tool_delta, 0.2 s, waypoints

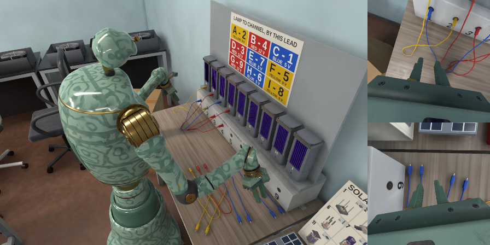R 278 900 584, 29 88 -38, -79 0 -61, 27. L -96 804 1253, 38 90 20, 47 0 -88, 28. Base. Camera 981, -4 63 78, 100 6 0

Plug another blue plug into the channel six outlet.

R520482530488503522500 L441510485501496495500 B500500500
